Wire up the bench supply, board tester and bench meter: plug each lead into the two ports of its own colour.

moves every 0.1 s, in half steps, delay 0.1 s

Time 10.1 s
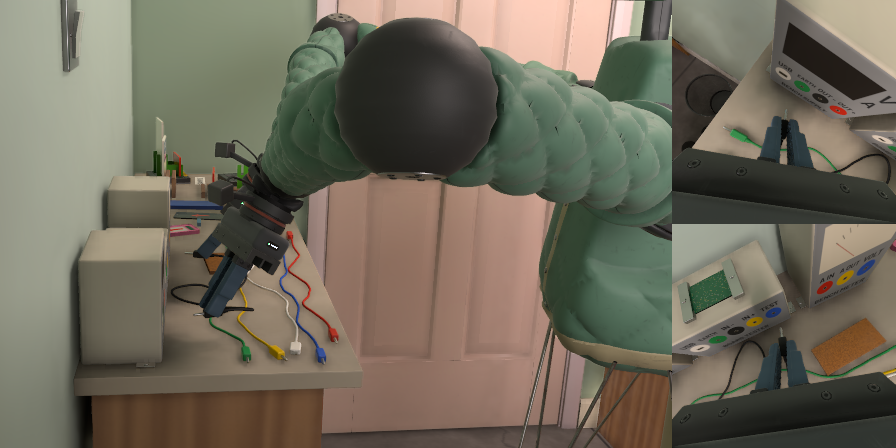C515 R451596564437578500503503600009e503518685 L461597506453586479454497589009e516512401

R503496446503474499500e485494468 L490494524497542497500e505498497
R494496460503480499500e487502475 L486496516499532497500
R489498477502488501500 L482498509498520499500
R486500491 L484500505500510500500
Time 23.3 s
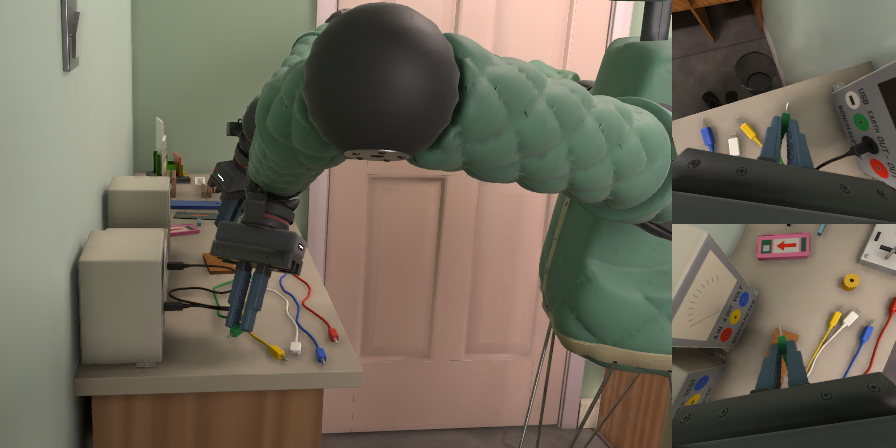C515 R455593594464587535569500573009e508515693 L472600498482587453407500536009e510511407

R499494401497446501500 L484486511500552500500
R499496401497446501500 L481490513499552502500
R500496405500448500500 L481492513499550502500e516504482
R499496403500446500500 L481494513500552500500e521504480
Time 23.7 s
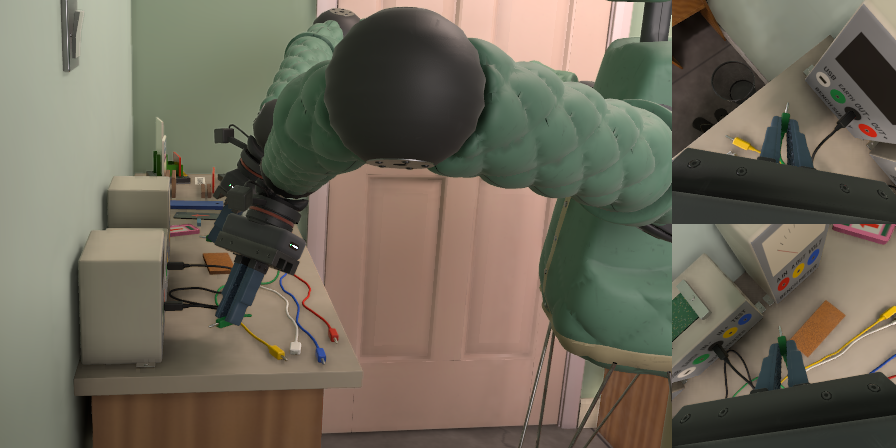C515 R454592570452587516531500595009e502515684 L467598500464586465430500572009e514511403

R499496409497450501500 L479494512500552500500e526508473
R499498422497456501500 L480494510500550500500e526514473
R496498435498462499500 L480492510500550500500
R490508454500472500500 L478494510500542500500e522532472
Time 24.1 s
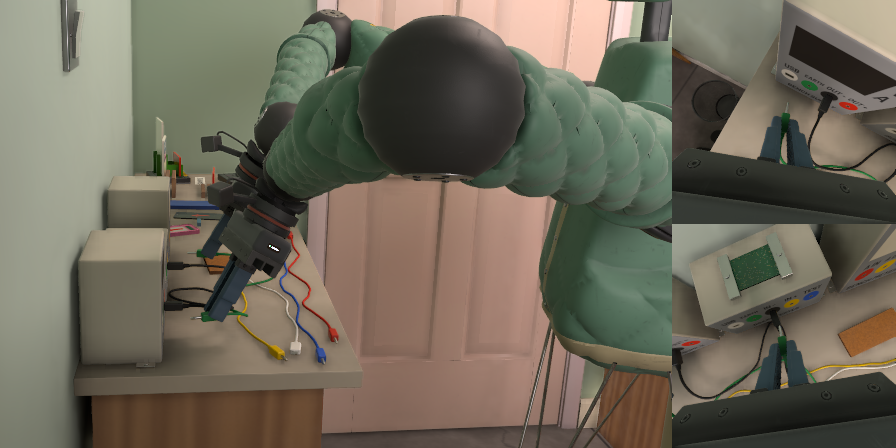C515 R454592551450587498495500600009e498516675 L463597502454586481463501593009e520512398

R487518468500482500500 L477498507500532500500e514544477
R485520482 L478500503500520500500
R487514496 L481500500500510500500
R494506500497498501500
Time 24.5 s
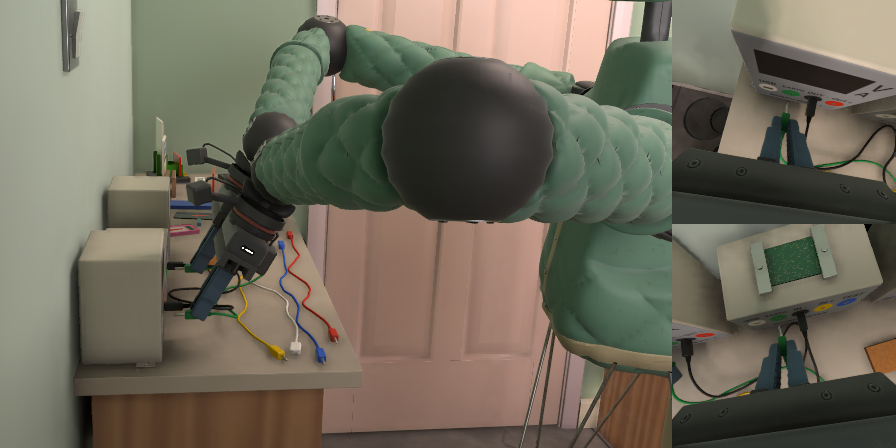C515 R450596545451587492484500599009e495519671 L457597503451587491483501599009e524518393

L499496502
hold
hold
R497498501 L498498499
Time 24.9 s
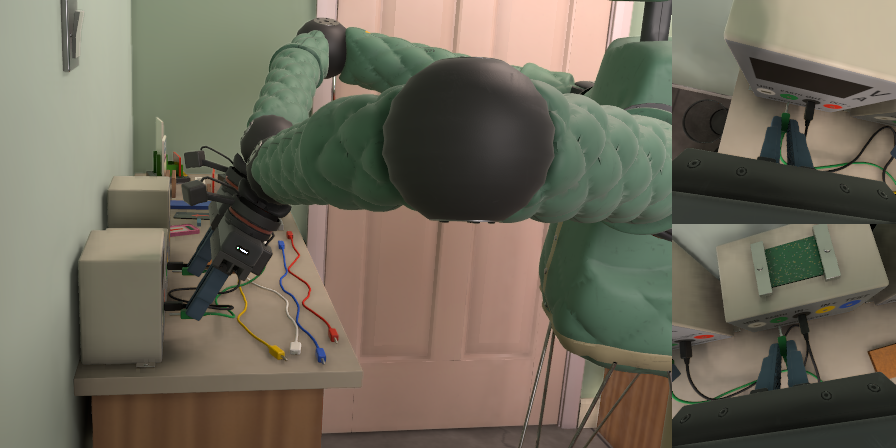C515 R450597544451586491483501599009e495520671 L456597503451587491484501599009e524518392

R494500500 L494496498
R489500501 L492496499
R490498499502500501500 L492496499
R492496499 L489498501501500503500
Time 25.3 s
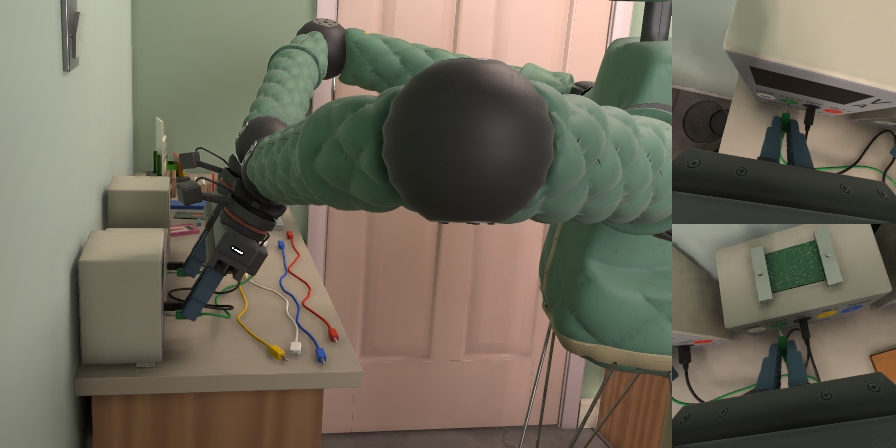C515 R448597544451587491483500599009e495520670 L455597502451587491484501599009e524518392

R490496499499500502500 L490498499
R485498499 L486498497499500502500
R480498497499500504500 L480498497499500504500
R474498496 L473498497
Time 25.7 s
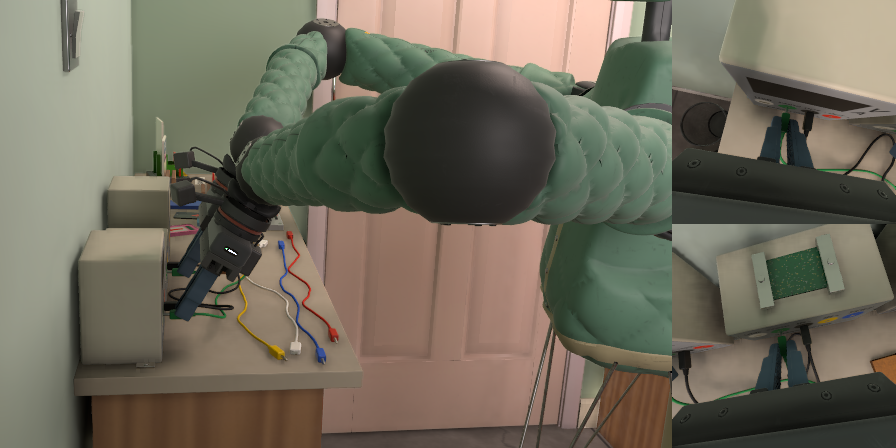C515 R446597544451587491483500599009e495521670 L453597502450586492484500599009e524519392

R472498497498502506500 L470498496498500506500
R468498496497500508500 L468498496
R468498496 L468498496499500508500
R470498496497500509500 L470498496
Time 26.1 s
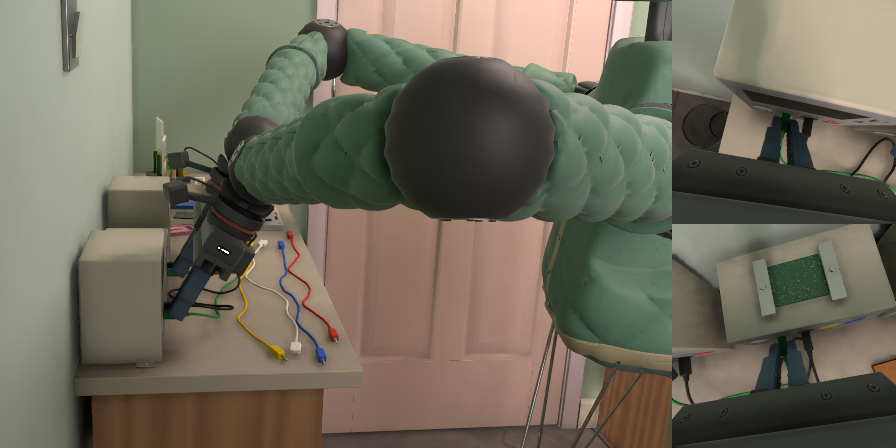C515 R444597544451587492483499599009e494521668 L451597502451587491484501599009e523519393

R470498496497500509500
R480498497498500506500 L482498498500500506500
R488496498499500504500e500496500 L490498499501500503500
R490496499e499496496 L492498499
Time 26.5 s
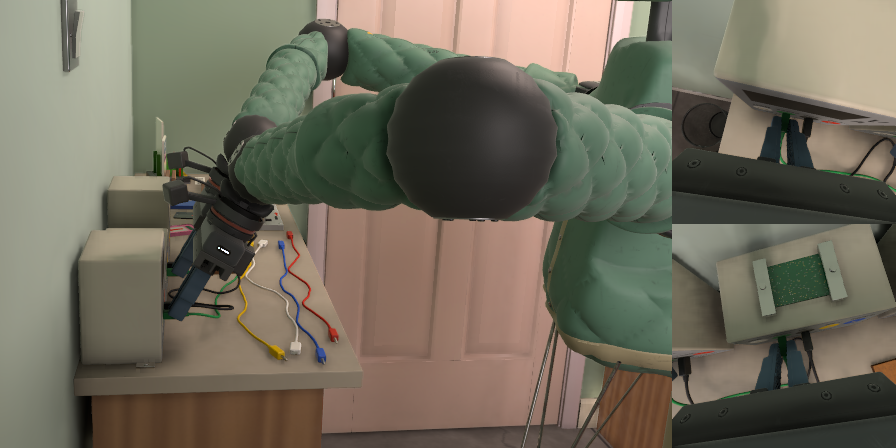C515 R444597544451587492483499599009e494521668 L451597502451587491484501599009e523519393

R490496499497500503500 L492498499
hold
hold
R490496499499500504510 L492498499499500504510
R492496499 L494498500
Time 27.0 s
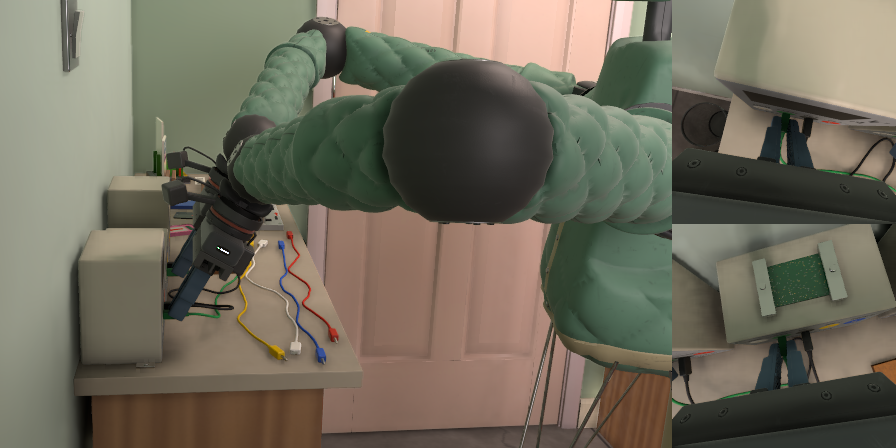C515 R444597544452587492483500599009e494520668 L451597502451587492484500599009e523519393

R494496500 L496496501
R504498501 L498496499
R509494503 L500496500
R509492503 L502494501
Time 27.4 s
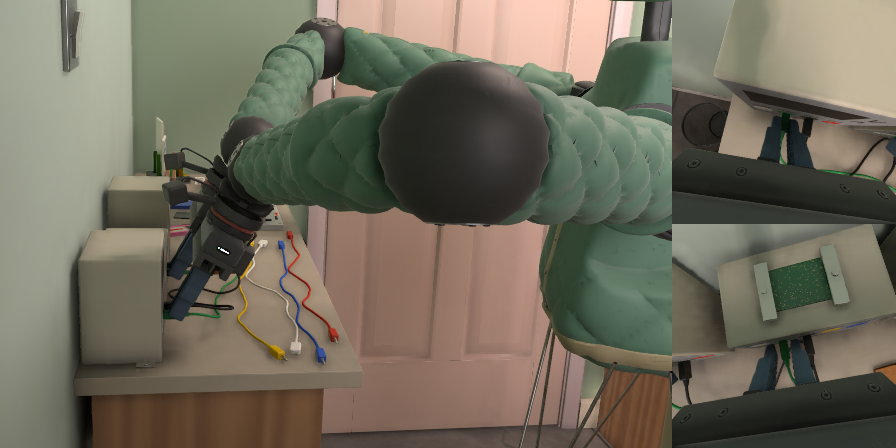C515 R443597543451587492483500599019e494520668 L451597502451587492484500599009e523519393

R508490503 L504490501
R509486503 L508486503499498502500e497490503
R518476508500506500500 L516478503500490500500
R526466517500516500500 L524472504500480500500
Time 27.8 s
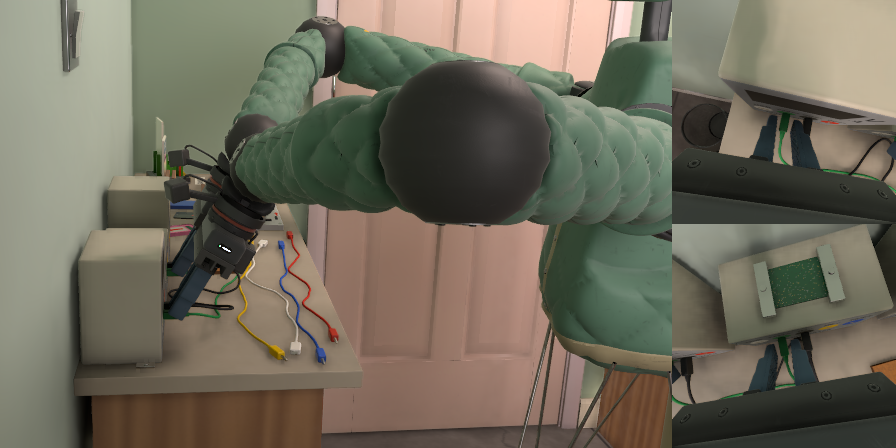C515 R444596544450586492483500599019e495519669 L451596502450586491484500599019e524518393

R531470540500532500500 L533472503499468502500
R538482563500546500500 L544478502500456500500
R539492578500552500500 L548486501500450500500
R539496587500554500500 L549492497500448500500e468482534
